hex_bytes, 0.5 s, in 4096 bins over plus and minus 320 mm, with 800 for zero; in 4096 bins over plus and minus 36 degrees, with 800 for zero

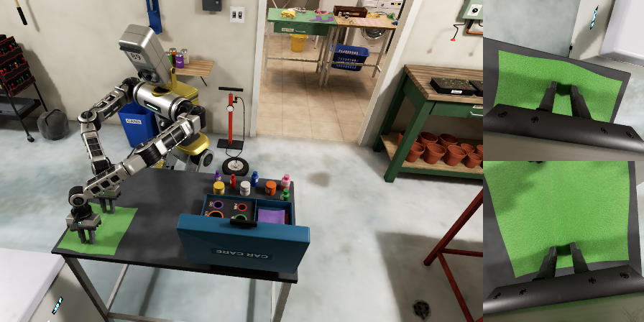R -546 1024 842, -2 97 -24, -99 0 10, 27. L -575 1025 687, -2 97 -24, -99 0 10, 27. Base. Camera 1040, 2 65 76, 100 -4 0

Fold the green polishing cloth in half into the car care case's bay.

8038008018008107FCE147FD7FF7FF8067FA803CED800800800
